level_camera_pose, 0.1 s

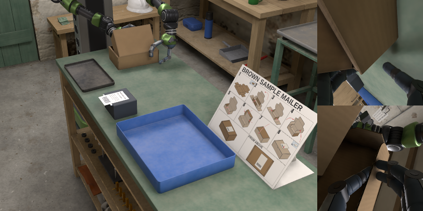R -124 892 2111, 84 -26 -47, 16 -72 68, 2, tips 0 -1 144, 12 18 145, -12 17 145. L -12 980 1994, -56 65 -51, 77 63 -5, 45, tips 0 31 145, 12 -31 147, -12 -30 147. Base. Camera 1878, 0 54 84, 100 0 0
R469723778584474453516428568002t500500500i500500500m500500500 L497745748444565449577563495045t500500500i500500500m500500500 B500500500

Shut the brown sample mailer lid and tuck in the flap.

R467723780587484454515420558000t500520486i500484494m500482494 L497745749443565449577563494048t500501500i500494500m500501500
